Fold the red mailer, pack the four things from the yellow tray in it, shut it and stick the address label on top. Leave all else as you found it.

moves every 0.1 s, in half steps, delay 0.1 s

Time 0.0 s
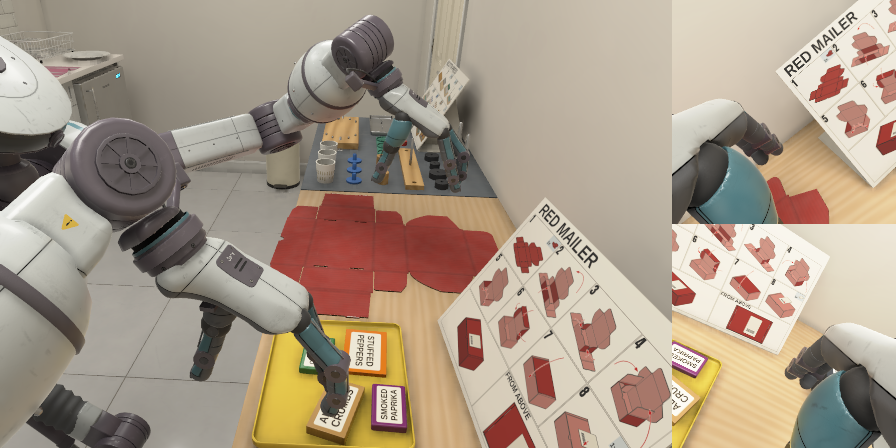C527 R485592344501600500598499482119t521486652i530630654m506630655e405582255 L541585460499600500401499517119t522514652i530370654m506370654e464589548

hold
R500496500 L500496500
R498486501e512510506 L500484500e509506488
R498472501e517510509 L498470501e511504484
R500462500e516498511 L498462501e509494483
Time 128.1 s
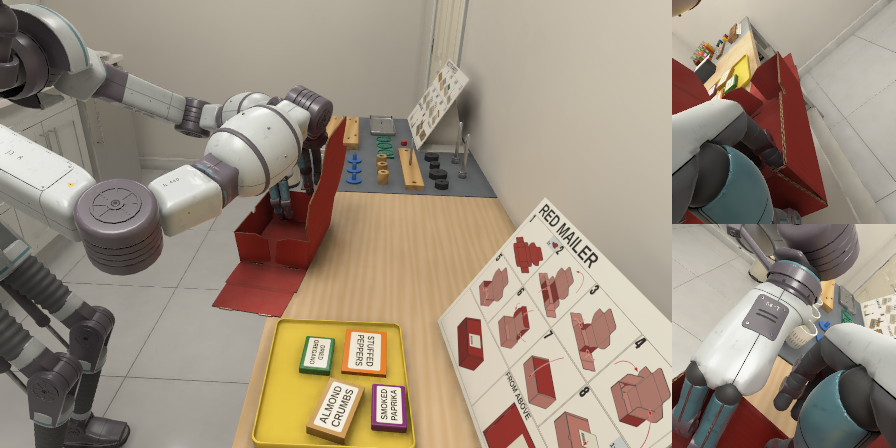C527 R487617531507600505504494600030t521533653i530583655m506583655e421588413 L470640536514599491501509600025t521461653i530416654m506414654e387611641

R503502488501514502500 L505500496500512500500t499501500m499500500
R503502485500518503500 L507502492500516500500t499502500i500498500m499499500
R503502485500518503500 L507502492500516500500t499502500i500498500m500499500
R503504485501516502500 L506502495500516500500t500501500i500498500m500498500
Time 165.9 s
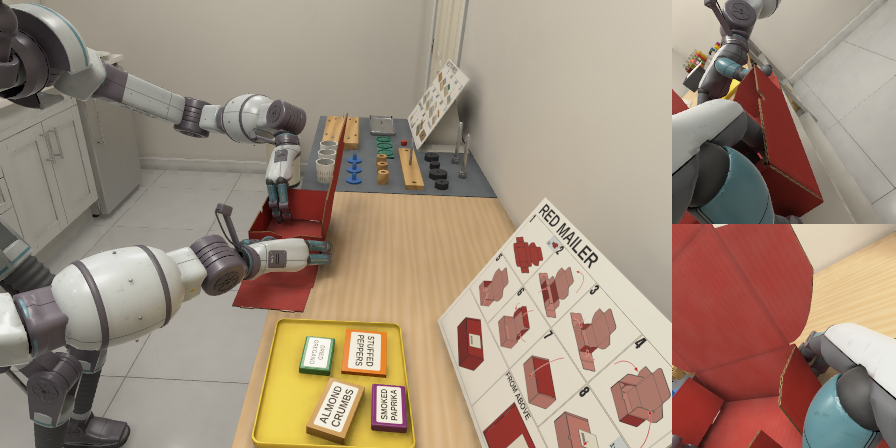C527 R478635483497542591600507500119t521464636i530645643m506639649e366602360 L470643537514599490506509599037t521468653i530409655m506413654e386611641

Rm500498500 Li500504499
Rt500501501 Li500505499m499500500
Rt500501501 Li500503499m500501500
Lt501492498i500506499m500503499
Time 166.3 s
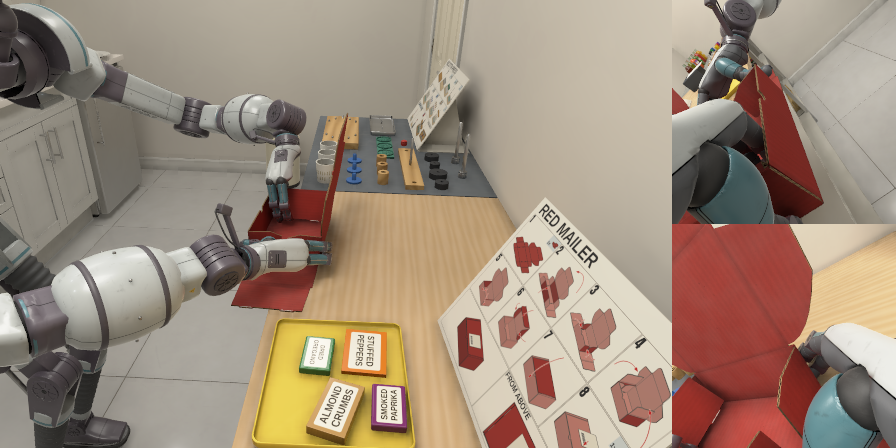C527 R478635483497542591600507500119t520465637i529644643m506638649e366602360 L470643537514599490506509599034t521468653i530413654m506414654e386611641

Lt502484496i499509498m501506498
Lt502482496i499510498m500506498
Lt501485496m500505498
Rt501501501 L509482498502500503500t500488497m500503499
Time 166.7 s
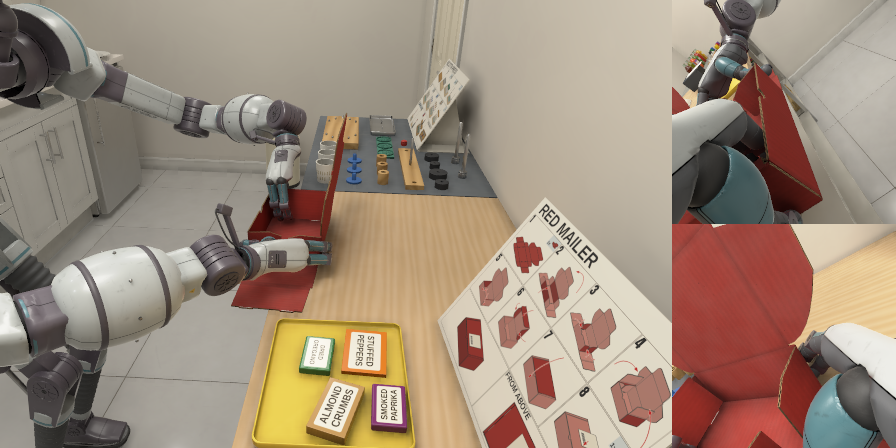C527 R478635483497542591600507500119t520464637i529644643m506638649e366602360 L470643538514599490506509599023t522462652i529420653m506419653e386611641

L525450496507500510500t500492498i500502500m500502500
L539422495511500514500t500496500i501500501m500501501
Rt501501501 L545408493513500517500t501499500i501497501m500499501
L545416503511500514500t501501501
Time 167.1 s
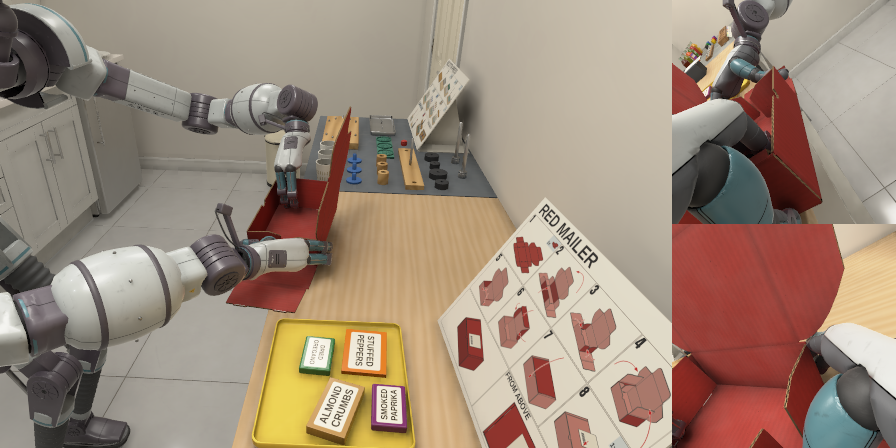C527 R479635483497542591600507500119t521464637i529645643m506637649e366602360 L475631538506600496506504600021t521461652i530421654m506418654e394607637

Rt501502502 L541440521506500508500t500502500i500497500
Rt500502501 L531466527t499500500i500500501m500502500
Ri500499501 L515484516501498502500
Rt500502501m500499501 Lt500499500i500500501
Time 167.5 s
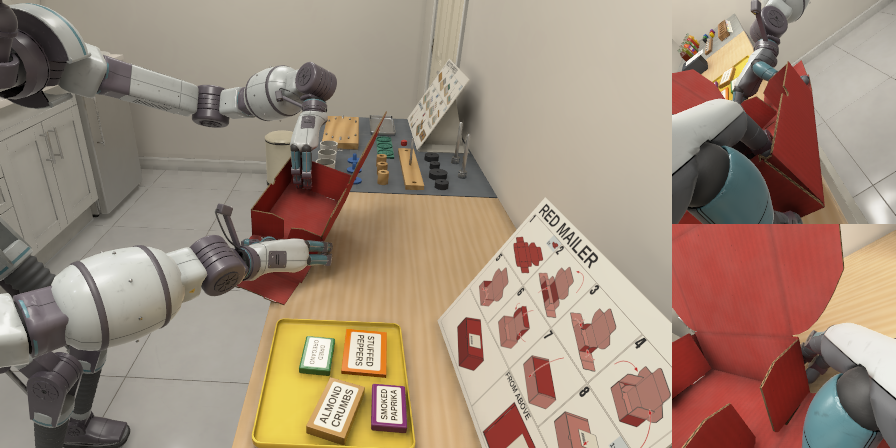C527 R479635483497542591600507500119t522466639i529645643m506637649e366602360 L483620542501600499506500600026t521464653i530418654m506417655e404599632

Rt500503502i500498501 Lt501500500i500499500
Ri500498501m500498501 L500500500
Rt499503502i500497501
Rt499503502i500497501m500498500 Lm500501500
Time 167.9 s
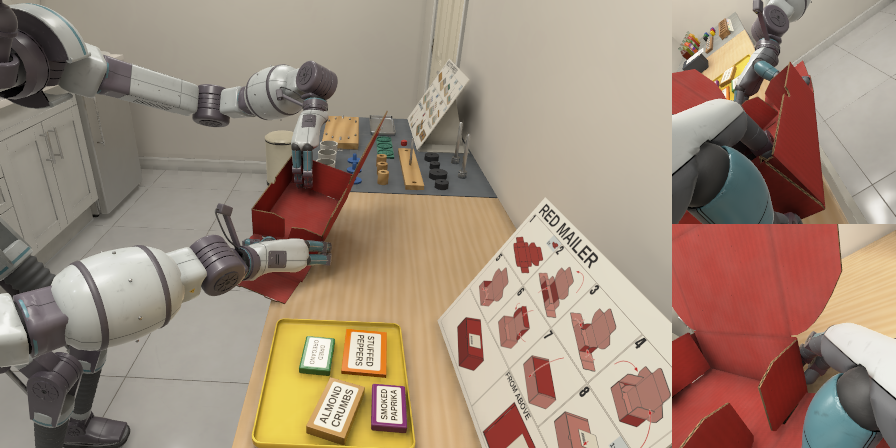C527 R479635483497542591600507500119t522469640i529643644m506636650e366602360 L483620542500600500505500600028t521465653i530418655m506417655e404599632

Rt499504502i500497501 L496498501
Rt500504502m500498500 Lt501499500
Rt499506503i500496503m500496502 L497498500
Rt500506504i500495504m500495503
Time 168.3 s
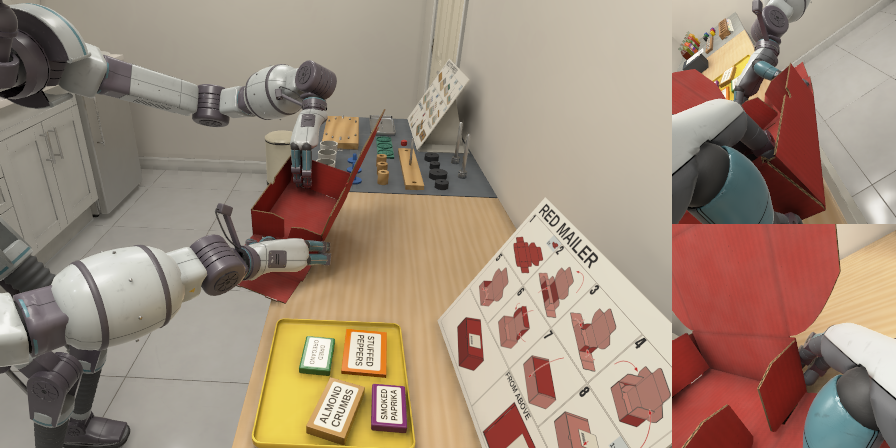C527 R479635483497542591600507500119t522474643i529640645m506634650e366602360 L482620542500600500505500600028t521466653i530417655m506417655e404599632

Rt500507503i500494504m500495503
Rt500507502i500494503m500495502
Rt500507502i501493503m500495502
R499500498t505503502i501495503m500496501
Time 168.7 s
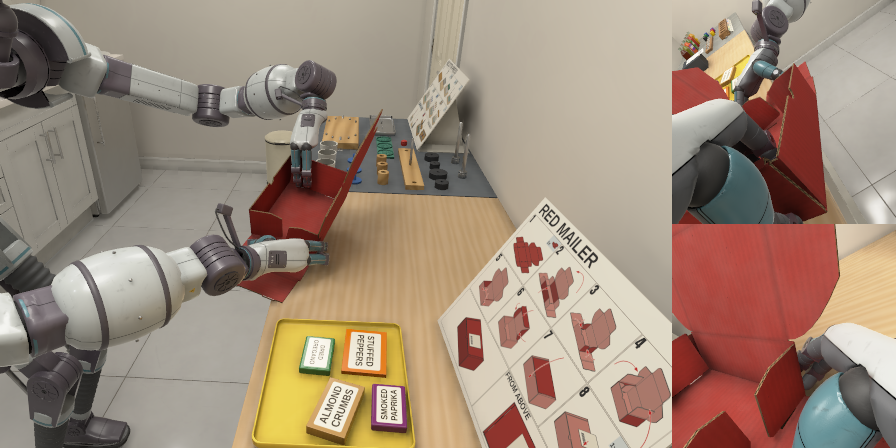C527 R479635483497542591600507500119t522482647i529634649m506627654e366602360 L482620542500600500505500600029t521466653i530417655m506417655e404599632

R501500494t506491498i501508496m500511494
R503500488t498478490i500521487m500525485
R503498478500502500500t497474483i500524483m500534478
R499496466497504500500t494480482i500515488m500524483 L496504498
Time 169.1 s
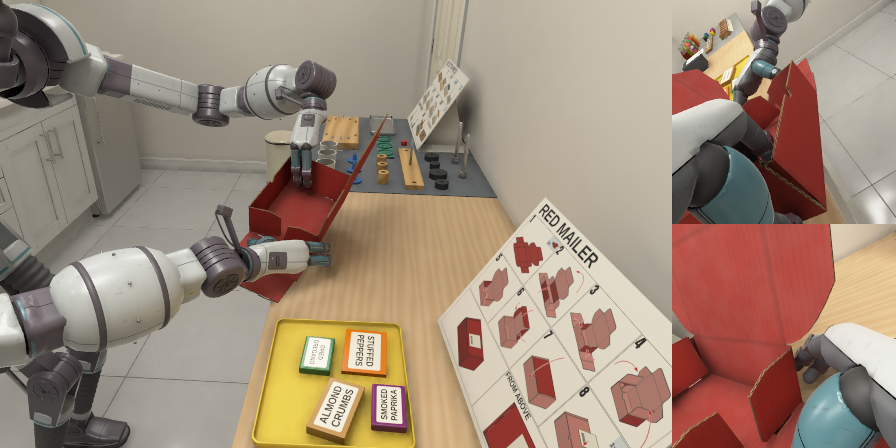C527 R479635481497542591600507500119t525469644i530645643m506642645e366601359 L482620542500600500505500600029t521466653i530417655m506417655e404599632

R493494455497506500500t495490488i500511490 L488520494e493504508
R490488447496506501500t497497494i500506495 L481534489
R490476445493504500500t499499498 L480538487
R493464448489502499500t502500500 L479538486
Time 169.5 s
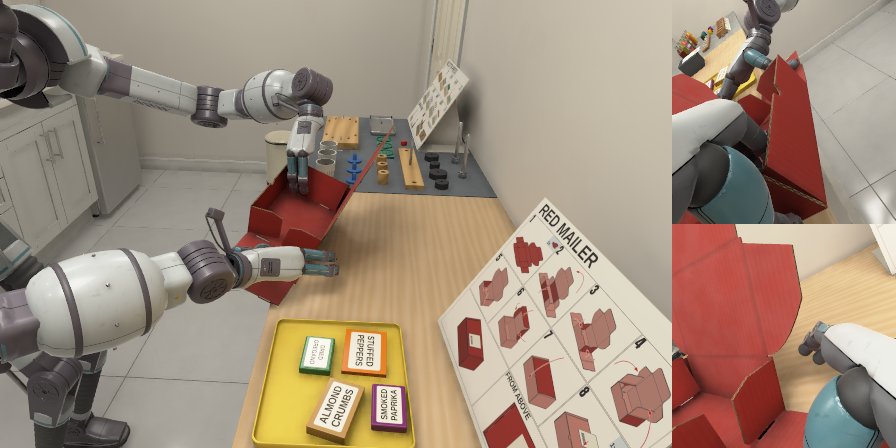C527 R478633471501545589600507495119t519456630i530659631m506660632e360598355 L479625540500600500505500600029t521466653i530417655m506417655e403600633

R493464455487500500500 L477542487
R495470464491498502500 L479542489
R498482481496498501500 L479540489
L481538489
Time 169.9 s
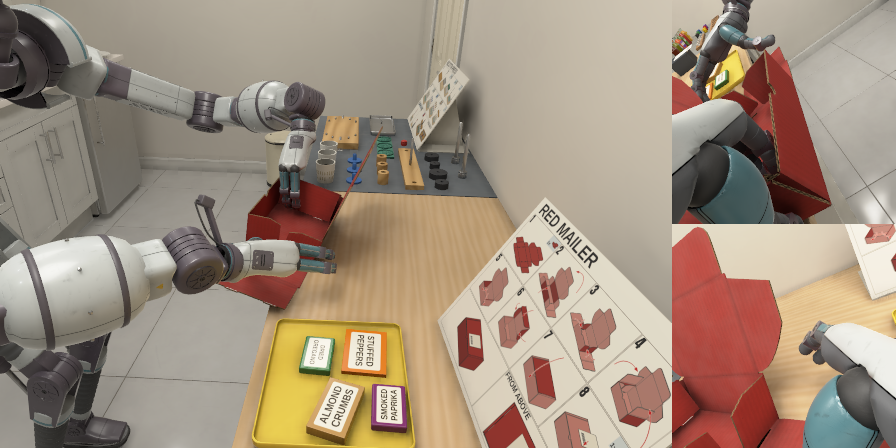C527 R476627462501551586600507494119t521456630i530659631m506660632e356590350 L474634538500600500505500600029t522466653i530417655m506417655e399604634

L487530493
L491522494
L492518496
L493518498
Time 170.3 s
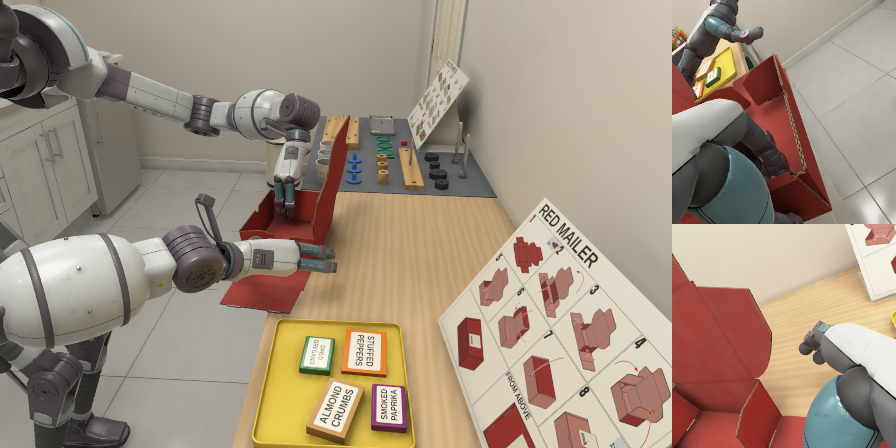C527 R476626462501551586600507495119t521456630i530659631m506660632e356589350 L472640536500600500505500600029t521466653i530417655m506417655e397608634

L497512500
hold
L500502500
hold
Rt500500501i500500501
Rt501504505i500495507m500497503
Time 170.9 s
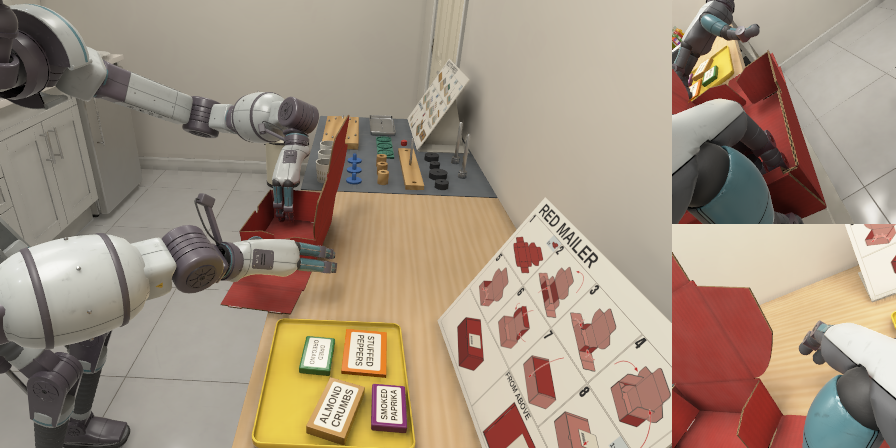C527 R476626462501551586600507495119t521456630i530659631m506660632e356589350 L471642536500600500505500600029t521466653i530417655m506417655e396609635

Rt501514513i500487514m500489511
Rt499523518i500479518m500477518
Rt499525516i500478515m500475517
Rt501518510i500486508m500485511
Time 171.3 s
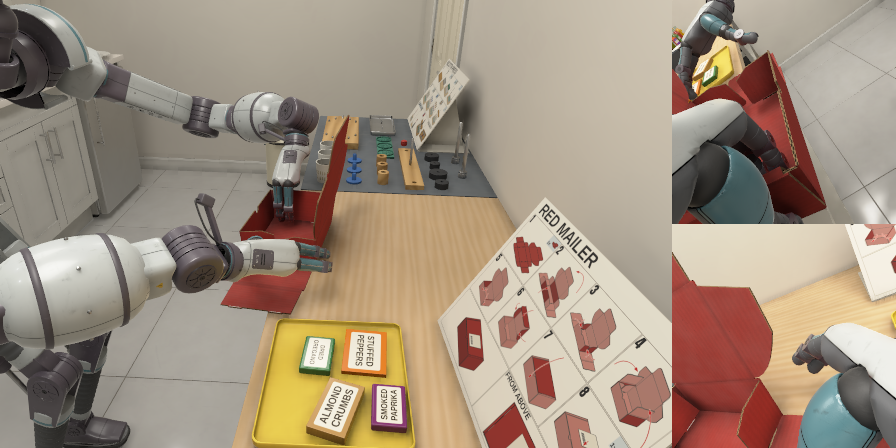C527 R476626462501551586600507495119t521472646i530645646m506645646e356589350 L471642536500600500505500600029t521466653i530417655m506417655e396609635

Rt501510504i500488505m500490506
hold
hold
R495480514483484498500t500503501i500496501m500496500 Lt500496499i500501499
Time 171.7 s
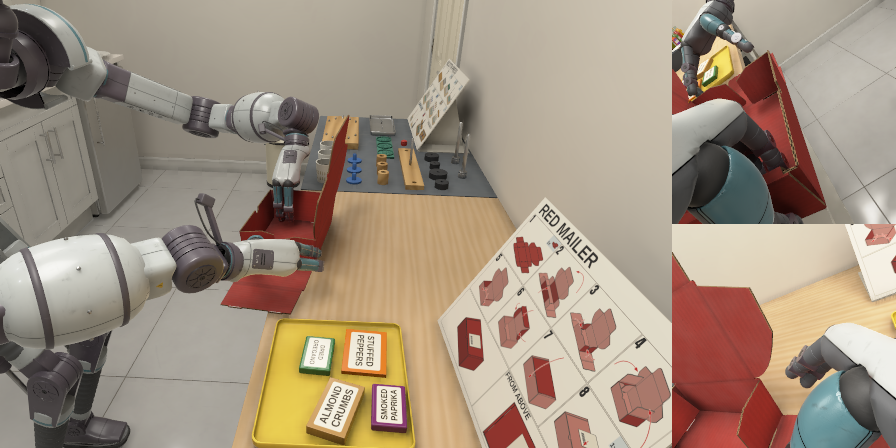C527 R476626462501551586600507495119t522486652i530630653m506631654e356589350 L471642536500600500505500600029t521466653i530417655m506417655e396609635

R492458526466468496500t500506501i500494501m500493500e544472509 L500500503t500489498i500505499m500504499
R493448533460462493500t500509501i500491501m500491500 L501500504t501481495i499511497m500507497
R492452536460460493500t500510501i500490501m500489501 L502502506t502476492i499514496m500509496
R493458540461458492500t500510500i500490500m500489500 L501500504t501488496i500508497m500506497
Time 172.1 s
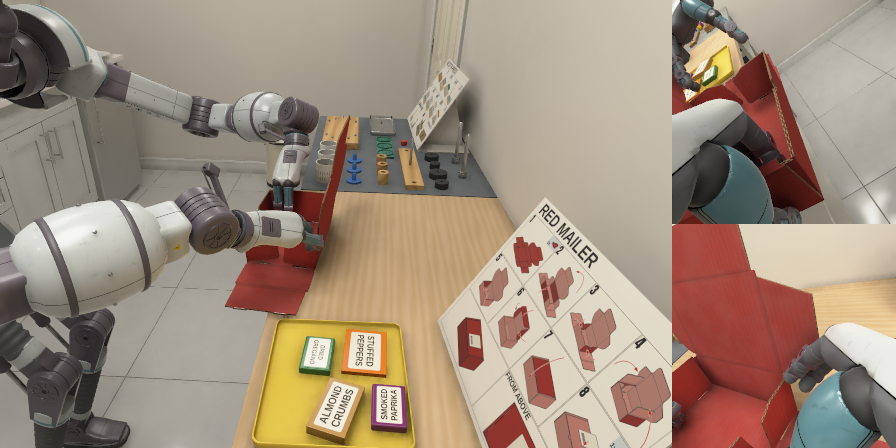C527 R474619467486570570599504515108t522494653i530622655m506623654e363585351 L471642536500600500505500600016t522457652i530423653m506420654e396609635

R498462544466458488500t500511500i500490500m500489500 L500498503t500493498i500507498m500505499
R505470552469458486500t500511500i500490500m500489500
R509476558472456483500t500511500i500490500m500489500 L500500503
R514482565477454480500t500511500i500489500m500489500e580488555 Lt500492498i500507498m500505498
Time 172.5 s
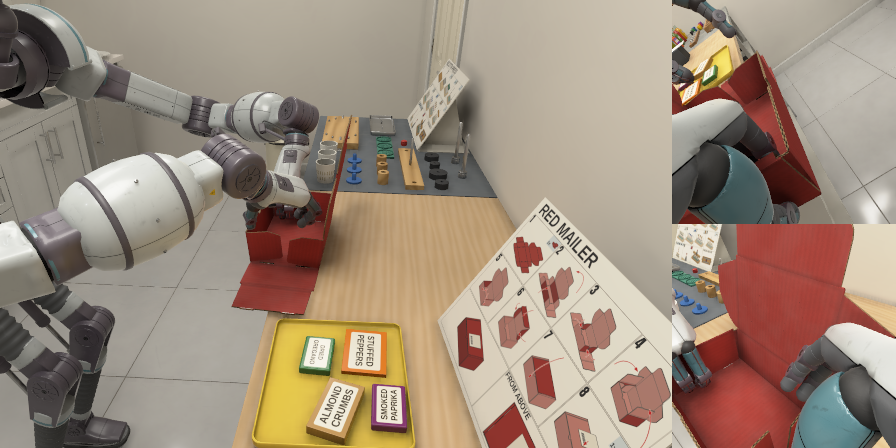C527 R473613476476586544590502545082t522507653i530609655m506609655e379583359 L471642537500600500505500600012t522455651i529424653m506422654e395609635

R516488571479452479500t500510500i500489500m500489500
R516490571480452477500t500510500i500489500m500489500
R516492571480454477500t500509500i500489500m500489500 Li500507498m501505498
R517492575483454478500t500509500i500489500m500489500
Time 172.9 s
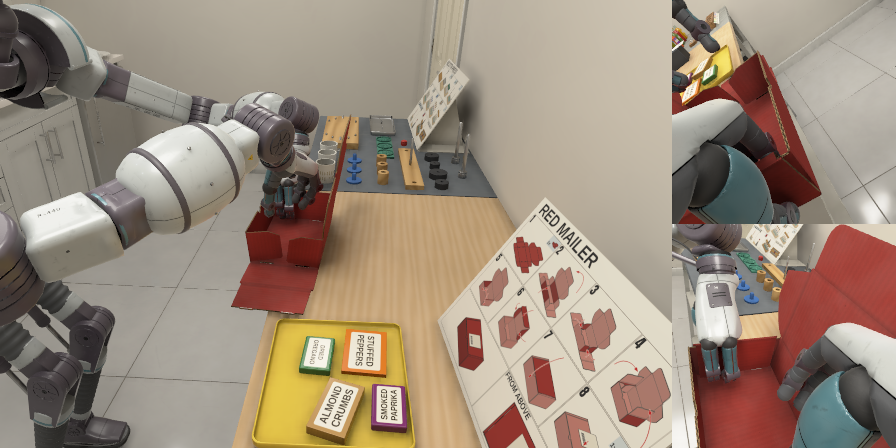C527 R477611490479595521568499573056t522519653i529595655m506595654e396581372 L471642537500600500505500600011t522455651i530424653m505423653e395608635

R519494581486452478500t500509500i500494500m500494500e568488576
R525500589487450480500t500510500i500494500m500495500e569490586
R530506598490450480500t500500499m500499500e570494598
R533512608493448480500t500507498i500491498m500495499e566500608
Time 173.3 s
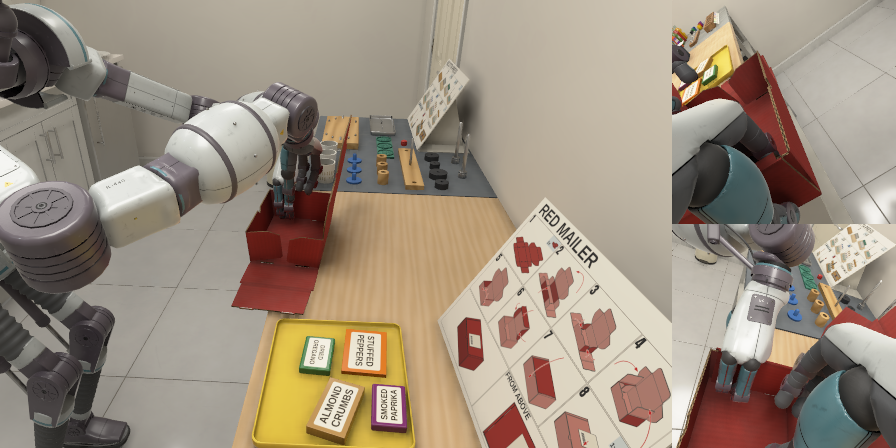C527 R482610508490599505536499593036t522530653i529586655m506586655e411579389 L471642537500600500505500600011t522455651i530425653m506423653e395608635

R532512604494452482500t500501500i500498500m500497500e558500609 Lt499491498i500507498
R521504567497470490500t500503501m500498500e534498570
R507502522499490496500t500499500i500501500 L499500498
Rt500508498i500494498m500497499 Li500507498m500506499
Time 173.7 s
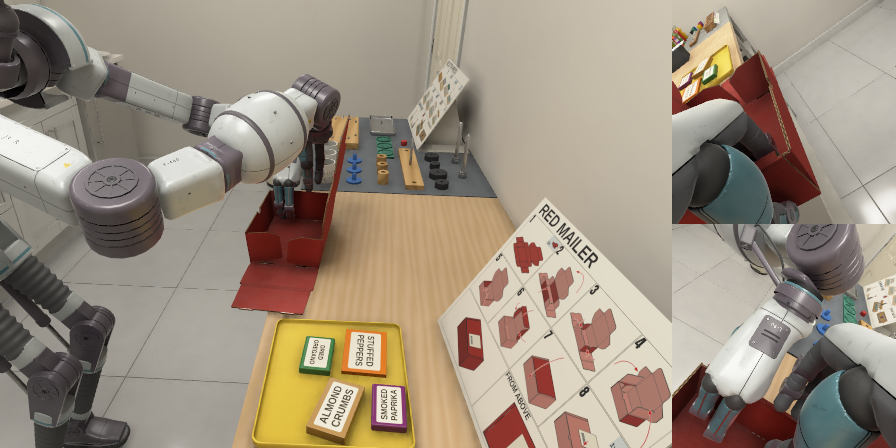C527 R488612526499600499508501600031t522532653i529582655m506583654e423579410 L471642538500600500505500600008t522453651i530426653m506424653e395608635

Rt500501500i500501500m499500500 Lt499493498i500507498
Rm500501500 Li500507498
Lt499492497i500507498m500505498
Rm500501500 Lt499491497
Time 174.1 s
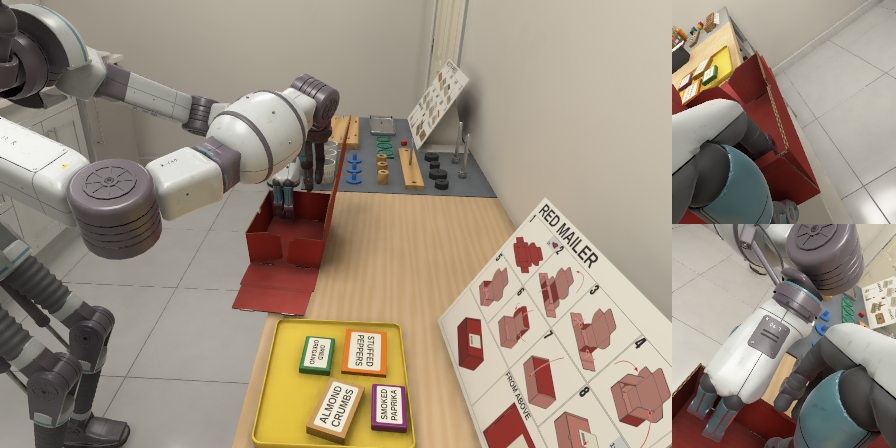C527 R488612525500600500509500600029t522533653i529582654m506583654e423579410 L471642537500600500505500600006t522453651i530427653m506426654e395608635

R501500502
hold
hold
hold
R506516511
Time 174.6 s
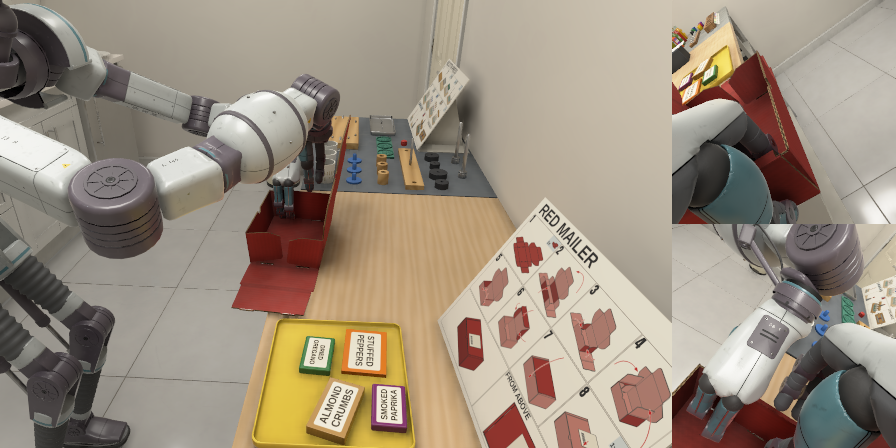C527 R488612525500600500509500600030t522533653i529583655m505584654e423579410 L471642537500600500505500600005t521453651i530428653m506426653e395608635

R510532520
R508536517
R504530509
R502524503
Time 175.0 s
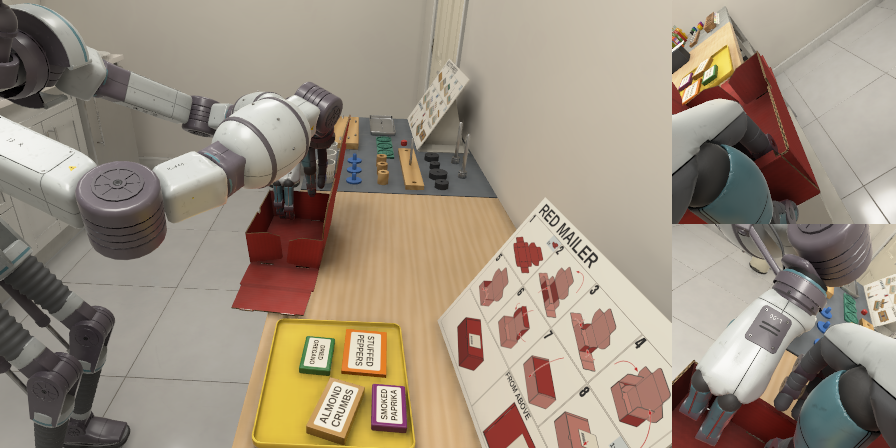C527 R489617528500600500509500600030t522533653i529583655m505584654e423582413 L471642537500600500505500600005t521453651i530428653m506426653e395608635

R500524500
R499524498
R500528497m500501501 Lt500489496i499509497m500506498
R502528496i501501501 Lt501486496i499510497
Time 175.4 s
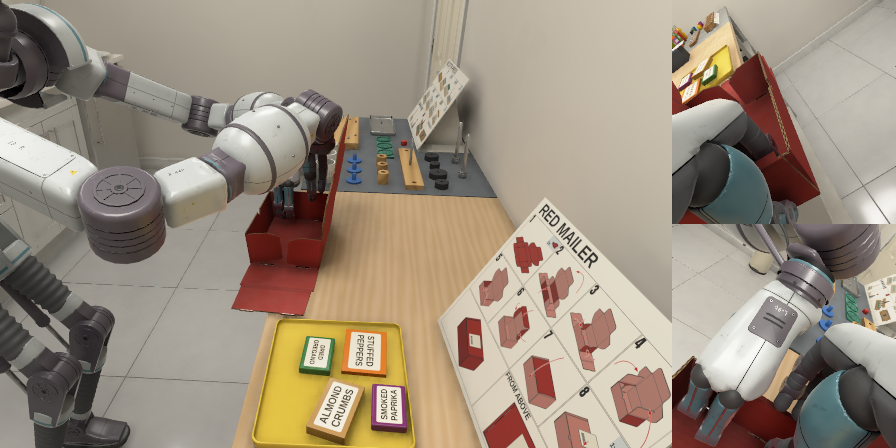C527 R489620529500600501509499600029t522533653i529582654m506582653e423584414 L471642537500600500505500600006t521453651i530428653m506426653e395609635

Lt501483494i500511496m500507497
Ri501502501m500503502
Ri500503501m500503503 Lt501482494i500512496m501508497
Rm500504503
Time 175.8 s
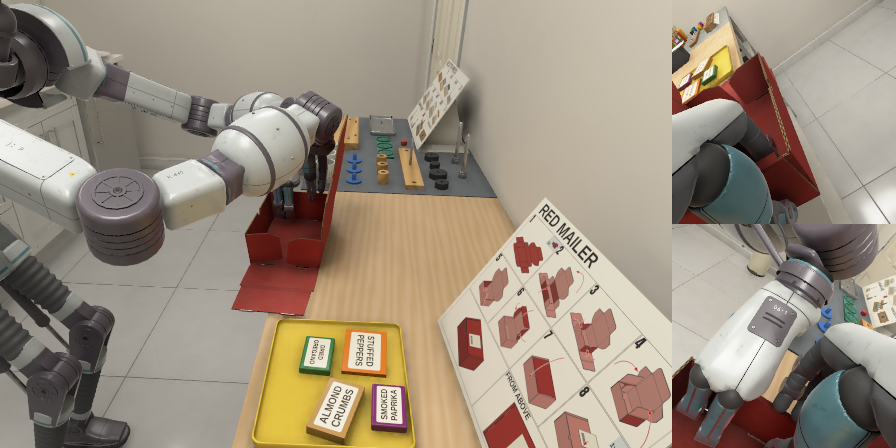C527 R489620529500600503509498600028t522533653i530581654m506581653e423584414 L471642537500600500505500600005t521453652i530429653m506427653e395609635

hold
Ri500504501m500505503
R502530496 L503500500t502481493i499513495m500509497
R502532496m500506503 L503502500
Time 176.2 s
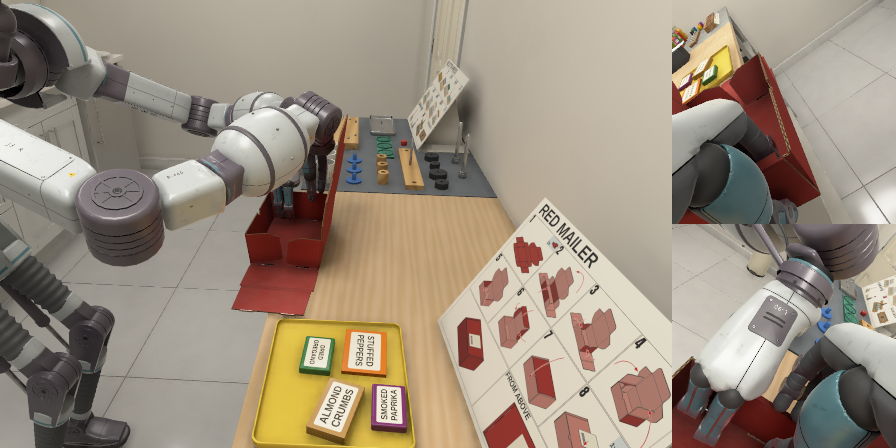C527 R489620529500600503509497600029t522533653i530582654m506581653e422585414 L471642537500600500505500600004t521453652i530429653m506427654e395609635

R501534494 L503504500
R501534494i500500501m500508505 L503506500t501484494i500511495m500508496
Ri500499500m500509505 Lt501488496i500509497m500506497
Rm499509505 Lt501487496m501507497
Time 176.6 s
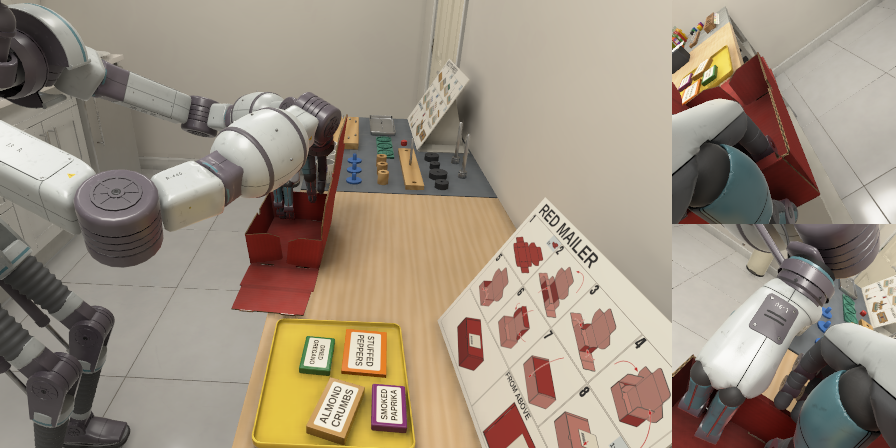C527 R489621529501600503509497600030t522533653i530585655m506580653e422585413 L471642537501600500505500600004t520453652i529429653m506428654e395609635

R502536496m499510505 L504506502t502484495i500511497
Ri500498500m499511505 Lt502482493i500512495m501508496
Lt502481493i500513495m500509496
Ri500497500m499512506
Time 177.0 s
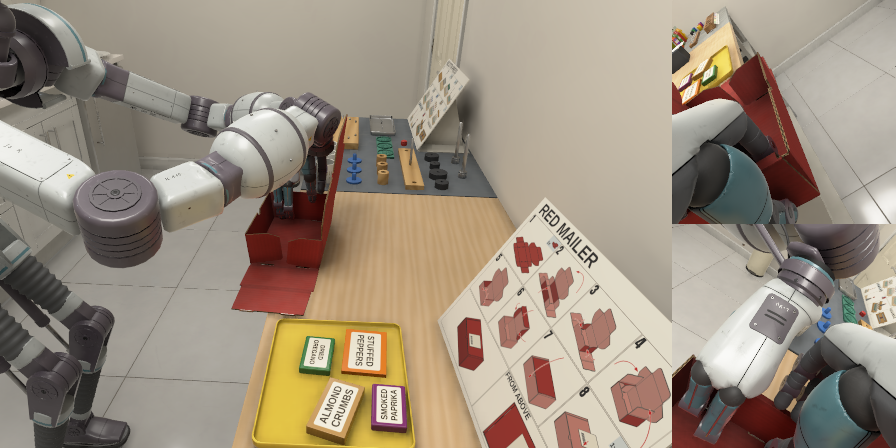C527 R489621529501600503509497600030t522533653i530585655m506580653e422585413 L471642537501600500505500600004t520453652i530429654m506427654e395609635

Rm499513506
L503504500t501490497i500507498m500504498
Ri500496499m499514506 L503502500t501500500i499500500m501500500
Rm499515506 L504500502t500501500i500499500m501499500
L504498502
R502536496i500495499m499516506 Lt500501500i500500499m500499500
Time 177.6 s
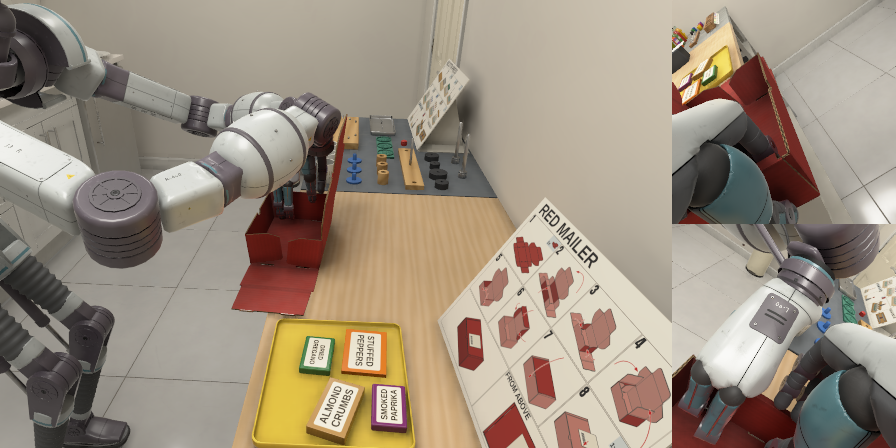C527 R489621529501600503509497600030t522533653i530585655m506580653e422585413 L471642537500600500505500600007t520454652i529428654m506426655e395609635

R499538496m499517507 Li500499500
Ri500494499 Lt500505500i500495500m500495500
Rm499518507 Lt501510500i500489500m500492499
Lt501511500i500488500m500491499
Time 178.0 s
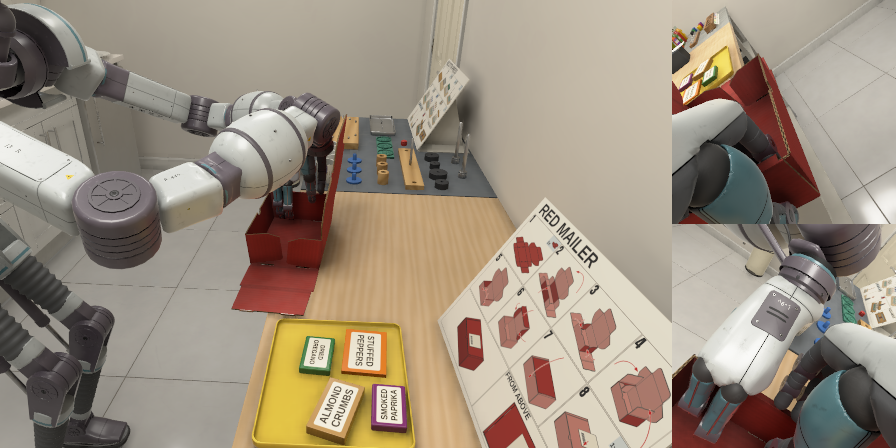C527 R489621528501600503509497600030t522533653i530585655m506581654e422585413 L470641537500600500505500600011t520456652i530425654m506424655e395608635

Ri500493499m499519507 Lt501508501i500494501m500495500
Li500499501
Ri500492498
Rm499520506
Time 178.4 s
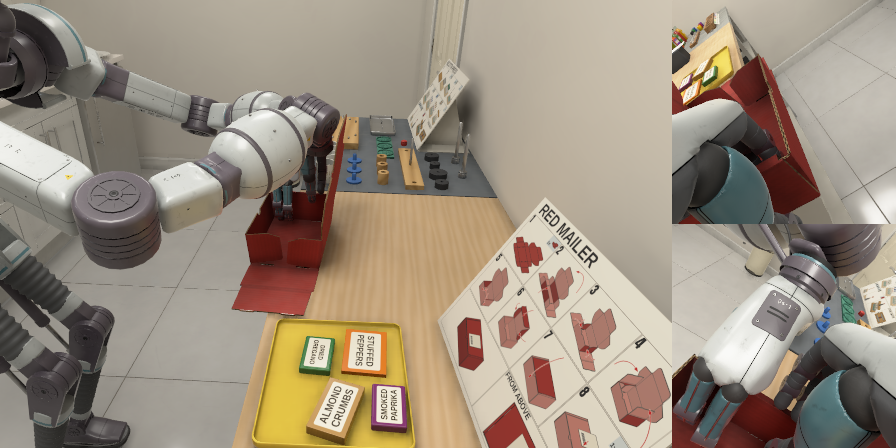C527 R489621528502600503510497599030t522533653i530585655m506581654e422585413 L470641537500600500505500600031t521467653i530415655m506416654e395608635

Li500501500
Ri500491498m499521507
L507504500
Ri500490498m499522507 L509506498
hold
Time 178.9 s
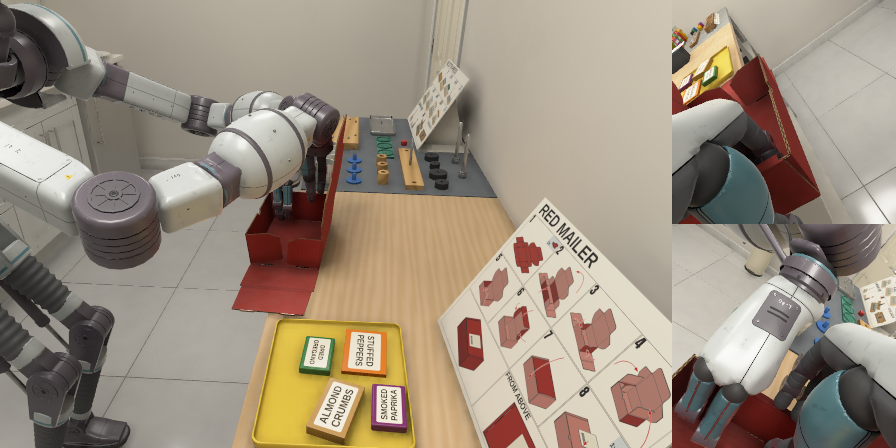C527 R489621528502600503510497599030t522533653i530585655m506581654e422585413 L471641537500600500505500600030t521467653i530417655m506416654e395608635

Rm499523507
Ri500489498
Ri500489497m499524507
R502530499i500488497e504496505
R500518500m499525507
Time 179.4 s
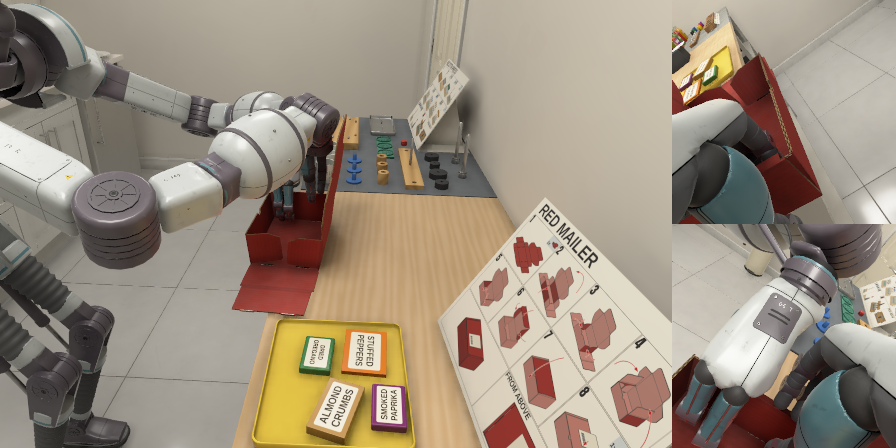C527 R489621528502600503510497599030t522533653i530585655m506581654e422585413 L471642537500600500505500600030t521467653i530417655m506416654e395609635

R499502498
R498488497i500487497
R497476492i500493498
R493462485i500506502m499508501
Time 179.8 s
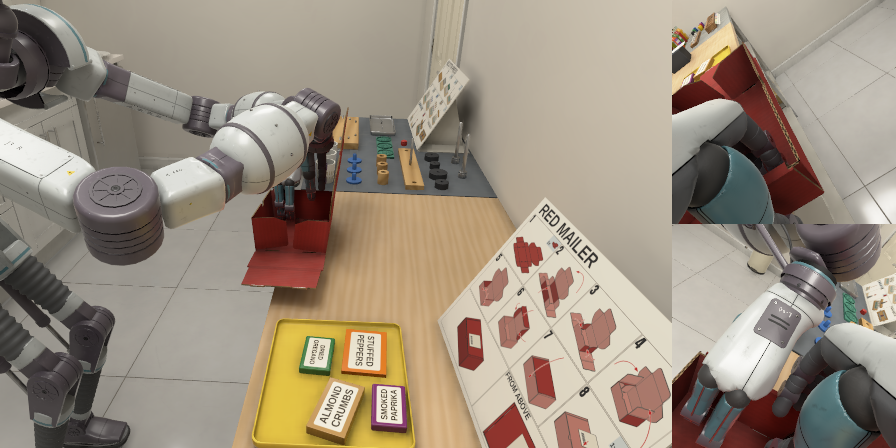C527 R489619527500600501509499600036t522533653i530574652m505603661e423583412 L472641537500600500505500600030t521467653i529417655m506416654e396609635

R493462485i500509502m500491498
Ri500508502m501483497
Rm501482496
Rm501486495
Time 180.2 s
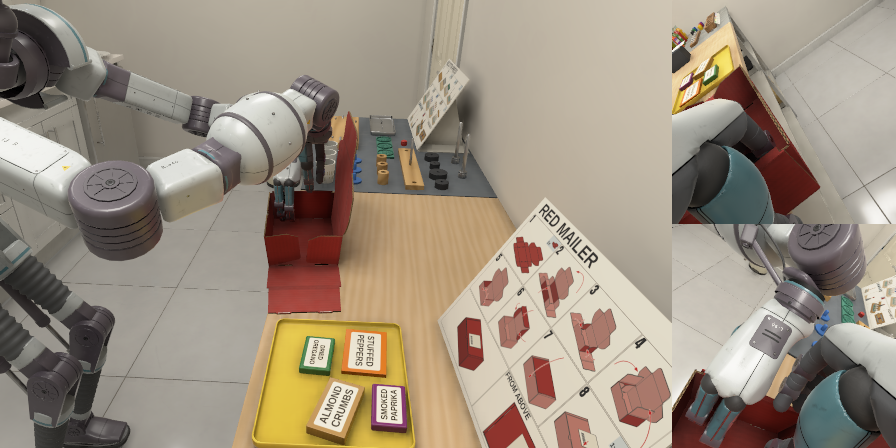C527 R488613525500600500509500600035t522533653i530582654m505594659e423580411 L471642537500600500505500600030t521467653i530417655m506416654e396609635

hold
hold
R499500498
R498500497
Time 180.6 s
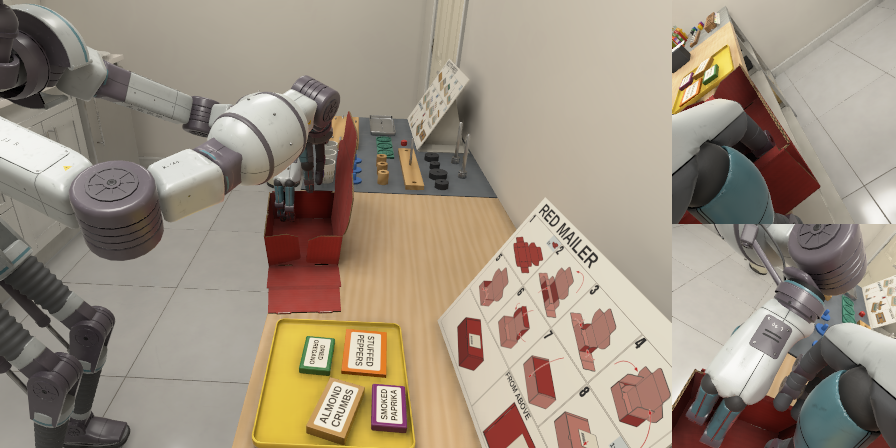C527 R488613525500600500509500600030t522533653i530583655m506584654e423580411 L472642537500600500505500600030t521467653i530417655m506416654e396609635

hold
hold
L500500500t500499500i500501500
L500496500t500495500i500504500m500503500
L500490500t500494500i500506500m500505500
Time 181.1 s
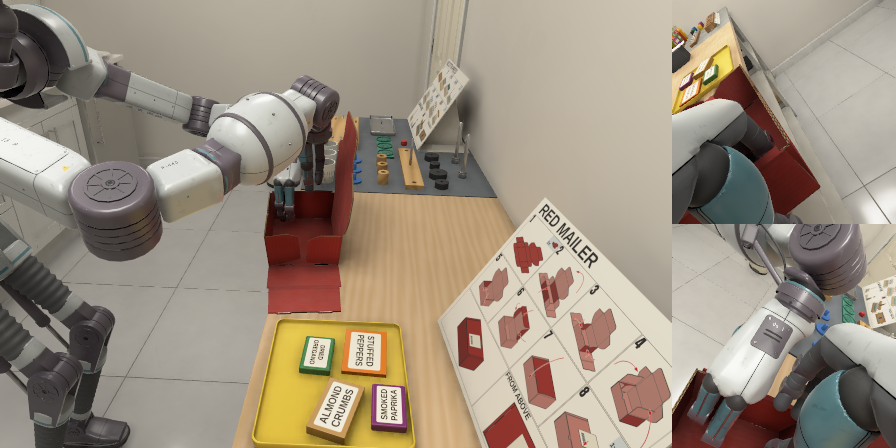C527 R488613525500600500509500600030t522533653i530583655m506583654e422580410 L472642537500600500505500600030t521467653i530417655m506416654e396609635

Li500506500
Lt500495500i500506500m500505500
Lt500495500i500506500m500505500
Lt500495500i500501500
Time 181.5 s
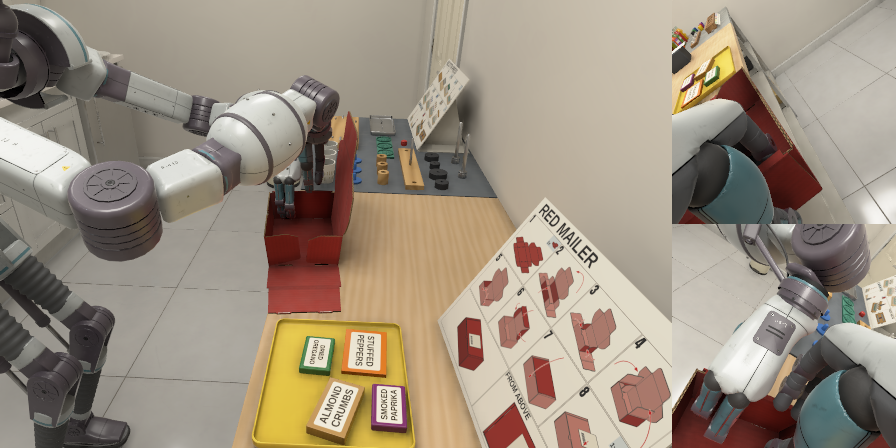C527 R488613525500600500509500600030t522533653i530583655m506583654e422580410 L472640537500600500505500600018t521461653i529424655m506421654e396608635

Lt500495500m500505500
Lt500495500m500505500
Lt500500499
L500500500m499505500
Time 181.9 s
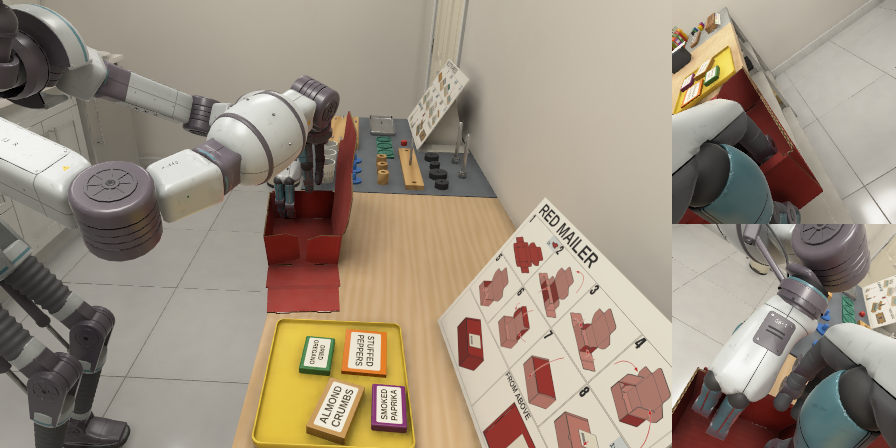C527 R488613525500600500509500600030t522533653i530583655m506583654e423580410 L472640537500600500505500600009t521455654i530425655m506427654e396608635

L497500500t500494498i500505499m500501499
L497498500t502483496i500510497m500503498
L497498500t503474492i500515495m501505497
Lt503475491i500515494m500507497
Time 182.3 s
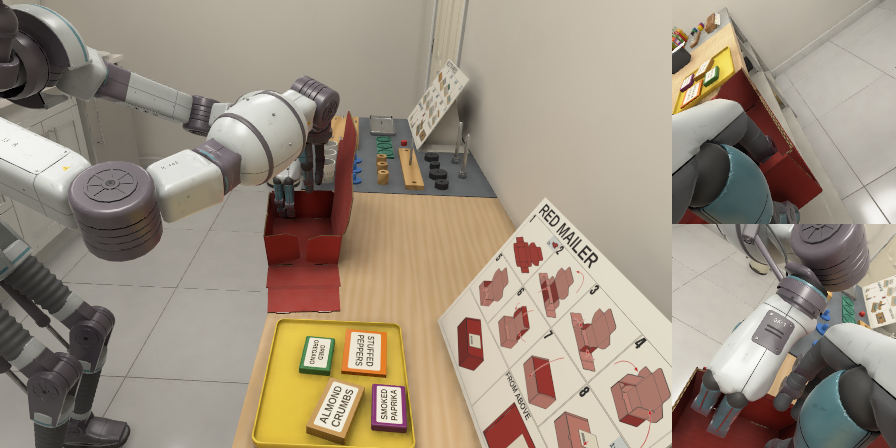C527 R488613525500600500509500600030t522533653i530583655m506583654e423580410 L471640537500600500505500600006t521454653i530427655m506429654e396608635

Lt502477491i500516494m500508496
hold
R498500491 Li499516494
R481500449502496493500e473502445 L498500501500502500500
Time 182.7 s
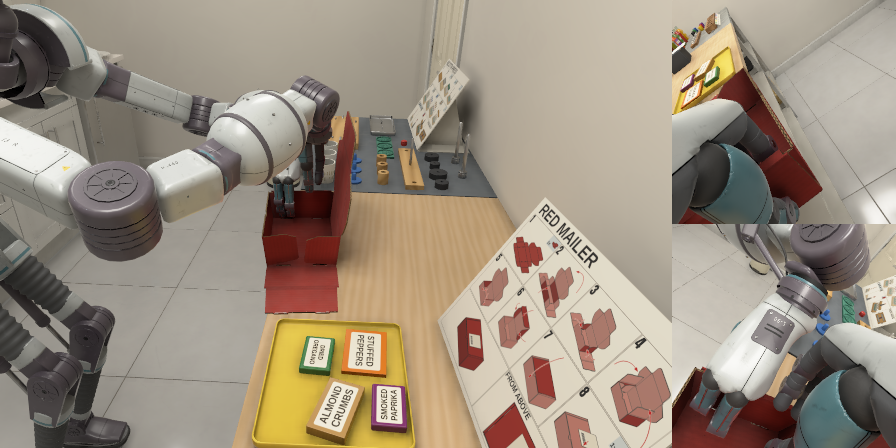C527 R488613525500600500509500600030t522533653i530583655m506583654e422580410 L471640537500600500505500600004t522452653i531427655m506429654e396608635

R464498404505490486500e446508400
R456496377508488484500e428512384 L496498498
R454498374508488484500e420514385 L494500499502502499500
R453502380508486484500e412512389
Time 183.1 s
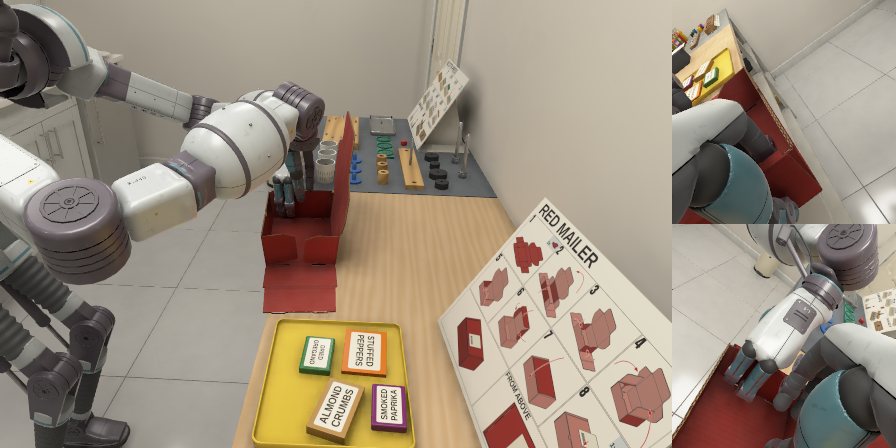C527 R482612508509600503503496600030t522533653i530583655m506583654e413581393 L471640537500600500506500600004t521452653i530427654m505429654e395608635

R451508384510486480500e400514393 L498502504500502500500
R451510384515484473500e380516390 L498500504
R447516385520484467500 L497500502500502500500
R445522389525484463500
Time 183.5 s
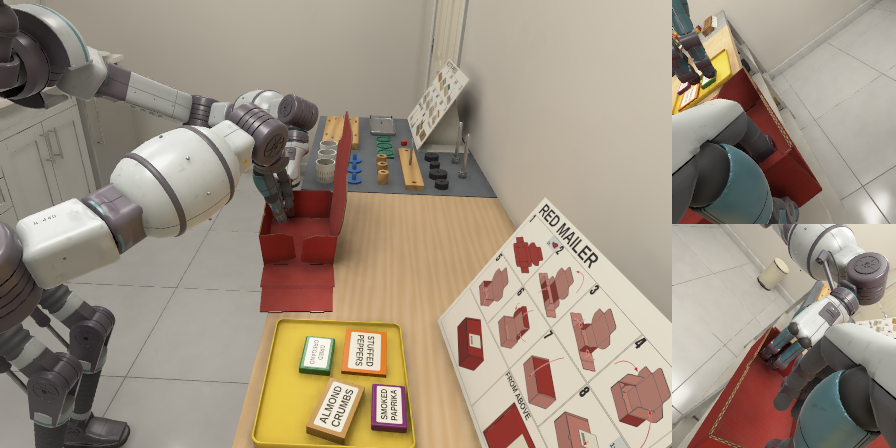C527 R473613483525596513491489599030t522533653i530583655m506583654e390584369 L470640538501600500507500600004t521452653i530427654m505429654e395608636

R448524396525482463500 L497500500
R454524404523484465500 L498502501501502502500
R460522412522486466500e376492447
R467518424518488471500e403478459
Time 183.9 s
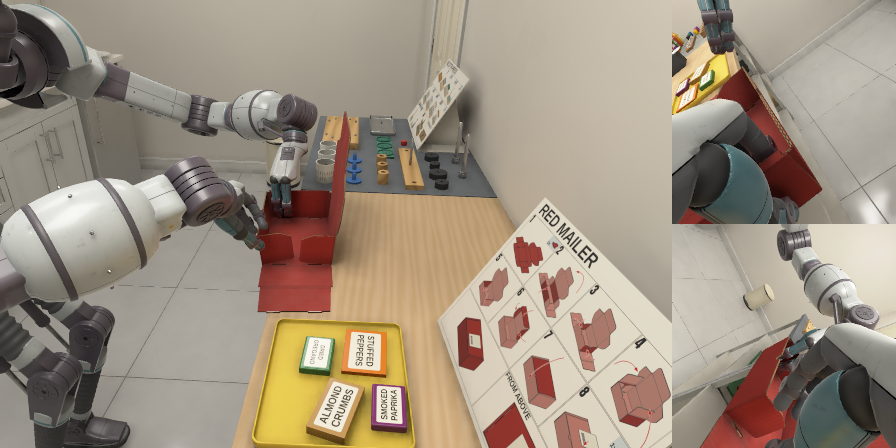C527 R462617461547581534475476594030t522533653i530583655m506583654e359587350 L470640538500600500508500600004t522452653i530427654m505429654e395608636

R482510456
R495504486502498496500
hold
hold
